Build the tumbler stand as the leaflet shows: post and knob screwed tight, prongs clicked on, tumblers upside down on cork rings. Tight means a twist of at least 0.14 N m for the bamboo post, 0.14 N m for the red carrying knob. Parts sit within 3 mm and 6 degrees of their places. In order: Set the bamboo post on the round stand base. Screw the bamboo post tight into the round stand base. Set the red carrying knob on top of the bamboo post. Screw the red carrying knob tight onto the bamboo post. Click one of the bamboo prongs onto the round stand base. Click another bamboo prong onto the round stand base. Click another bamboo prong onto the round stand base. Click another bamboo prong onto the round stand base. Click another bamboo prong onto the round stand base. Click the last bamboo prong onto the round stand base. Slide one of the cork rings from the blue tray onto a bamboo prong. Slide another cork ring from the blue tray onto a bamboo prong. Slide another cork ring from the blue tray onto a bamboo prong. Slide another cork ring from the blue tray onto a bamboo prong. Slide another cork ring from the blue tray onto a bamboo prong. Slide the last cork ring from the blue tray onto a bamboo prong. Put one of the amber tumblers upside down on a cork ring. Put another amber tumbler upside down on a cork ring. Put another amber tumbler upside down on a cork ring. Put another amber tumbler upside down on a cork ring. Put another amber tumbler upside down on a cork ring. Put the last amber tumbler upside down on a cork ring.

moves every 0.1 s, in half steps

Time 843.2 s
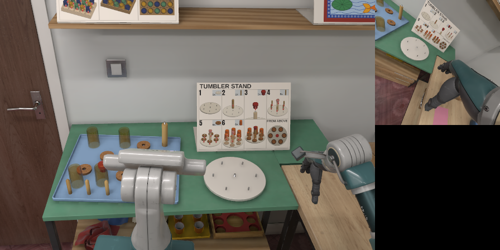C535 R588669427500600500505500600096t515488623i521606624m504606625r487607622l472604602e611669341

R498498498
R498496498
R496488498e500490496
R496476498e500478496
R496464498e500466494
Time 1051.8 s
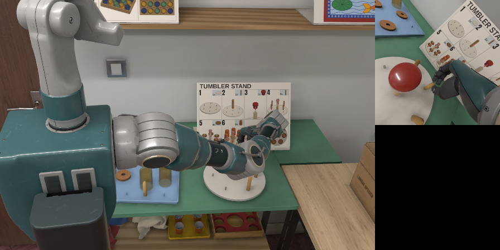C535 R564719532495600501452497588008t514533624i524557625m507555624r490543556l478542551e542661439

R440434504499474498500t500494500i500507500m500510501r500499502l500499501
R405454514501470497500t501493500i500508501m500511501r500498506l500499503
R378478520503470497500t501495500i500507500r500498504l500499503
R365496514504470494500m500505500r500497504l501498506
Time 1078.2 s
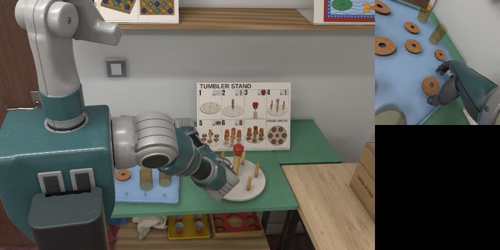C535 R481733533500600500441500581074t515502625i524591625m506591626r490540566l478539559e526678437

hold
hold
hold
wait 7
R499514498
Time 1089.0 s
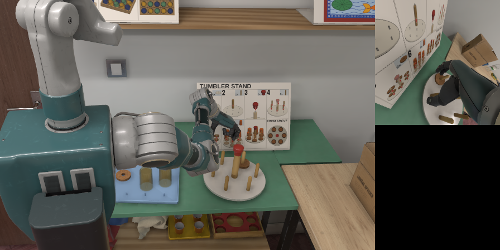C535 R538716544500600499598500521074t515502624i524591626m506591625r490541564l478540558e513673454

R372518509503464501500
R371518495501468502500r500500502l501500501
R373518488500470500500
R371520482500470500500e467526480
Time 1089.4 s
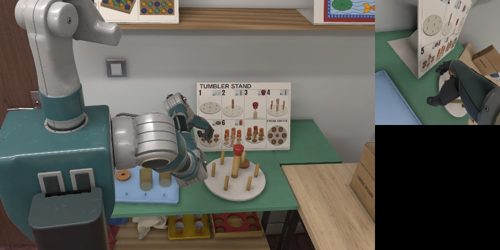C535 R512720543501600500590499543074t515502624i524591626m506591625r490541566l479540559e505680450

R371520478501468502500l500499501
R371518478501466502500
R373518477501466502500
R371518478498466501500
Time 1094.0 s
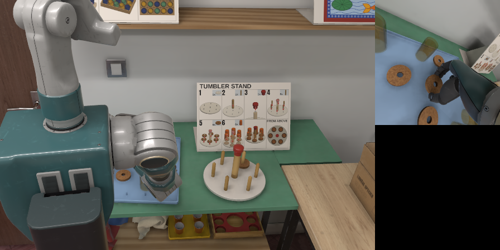C535 R443731532500600500546500589051t515513624i523578626m506579625r490541564l479539558e485688444

Rt501513499i500491499m500493499r500500497l501500497
R499494496
R505466496r500500497l500500498e513492512
R516434497r500500497l500500498e528486520
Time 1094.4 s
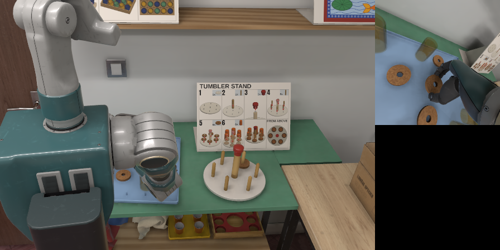C535 R443728532500600500546500589050t515513625i524577626m506578625r490540561l479540555e486688445

R546416492e550486514
R578418485t501514498i499492499r500501497l500501498
R606434482498498501500
R622454478
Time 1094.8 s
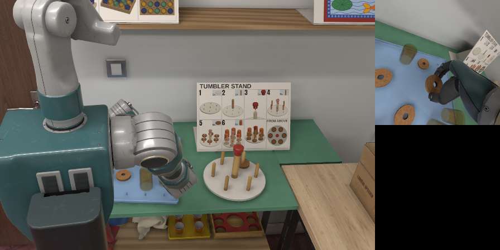C535 R458712530500600500546500589050t515513624i524577626m506578625r490541558l478540553e499686445

R628468478r500501498l500501498
R628470478500498500500
R626470479e599476461
R626470479e596468460
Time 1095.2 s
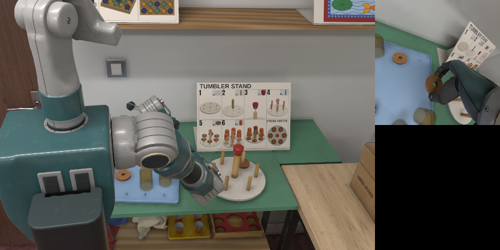C535 R485706526500600500545500589050t515513624i524577626m506578625r490542556l478541551e519683437

R628472478
R628472478500498500500
R626470479
R626470479
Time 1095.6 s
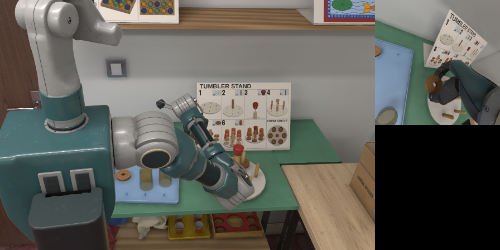C535 R512700522500600500544500590050t515513624i524577626m506578625r490542556l478541551e537675427

R626470479
R628470478497500499500
R628470478497498499500
R629470480500498500500
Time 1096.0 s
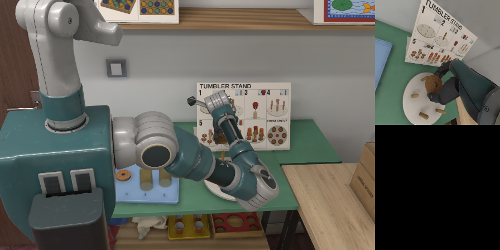C535 R539695518500600499543501590050t515513624i524577626m506578625r490542556l478541551e549666417

R628472478
R626480479
R618510480500498500500
R603544481
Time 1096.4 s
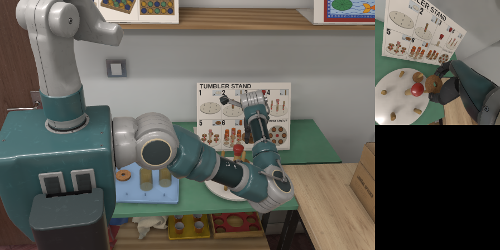C535 R565692514500600500542500591050t515513624i524577626m506578625r490542556l478541551e554660410

R567584485
R531608491501498497500
R505602496
R497576499
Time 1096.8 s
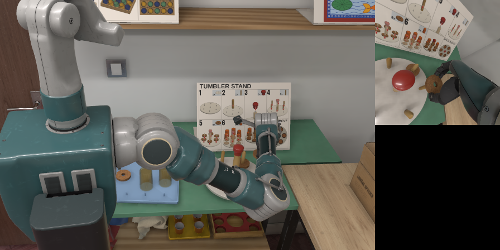C535 R575711513500600500541500591050t515513624i524577626m506578625r490542556l478541551e551666408

R495540498
R495516498
hold
hold
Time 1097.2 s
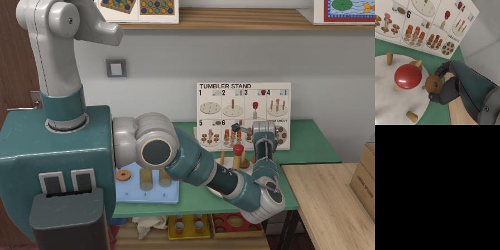C535 R575717513501600500541500591050t515513624i524577626m506578625r490542556l478541551e550668408

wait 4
R497496499
hold
hold
hold
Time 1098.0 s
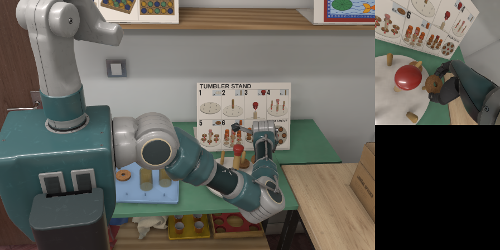C535 R575716513501600500541500591050t515513624i524577626m506578625r490542556l478541551e550668408

R496514495502500493500
R494530496504500486500
R494544496502500489500
R497548497
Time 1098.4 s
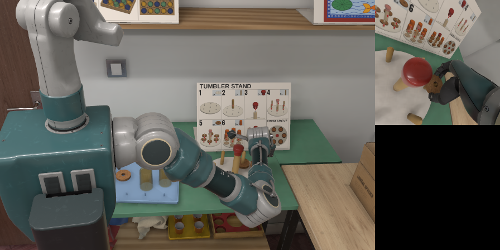C535 R574723513507600501541496591050t515513624i524577626m506578625r490542556l478541551e547670407

R497558499
R497564497
R499552496
R499536496
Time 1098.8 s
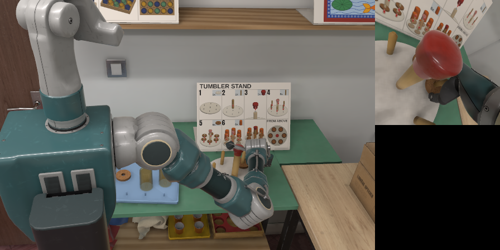C535 R574735513507600501541496591050t515513624i524577626m506578625r490542556l478541551e544674409

R499518496
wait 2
Rt500510499i499494499m500496499r500501500
R497500497t500504500i500498500m500499500
Rt500499500i500501500m500501500r500499500
R497494497i500501500m500501500r500499500
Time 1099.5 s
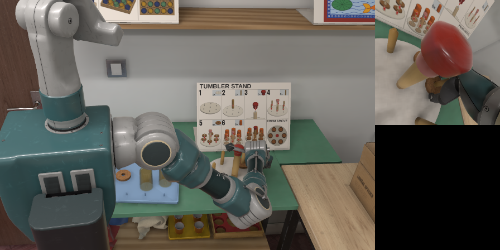C535 R574736513507600501541496591051t515512624i524578626m506579625r490542556l478541551e543675410

R497470497499498498500t500498500i500502500m500502500
R499438498499496498500t500498500i500502500m500502500
R499400498500494500500t500494500i500507500m500506500r500500501l500499501e540456488
R499376496501492502500t500490500i500512500m500511500r500499504
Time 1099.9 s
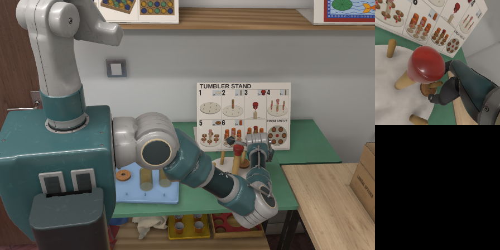C535 R574725513508600501539496592058t515509624i524581626m506582625r490542556l478541551e547671408

R495362498500490500500t500493500l501498505
R486364496500488500500r500499507l501499504
R453382498499486503500l501498504
R416412498499484503500r500500504l500500504
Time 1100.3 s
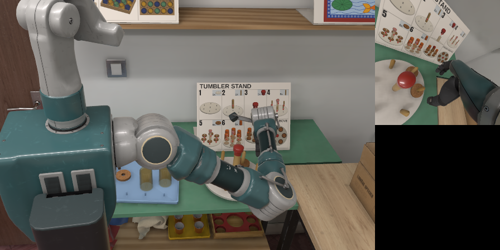C535 R571698513507600502531495595074t515502624i524591626m506591625r490540563l479539556e555661405

R386458496499486503500r500500502
R371498495499488503500r500500502l500501503
R363522495499488503500
R363526497499488503500
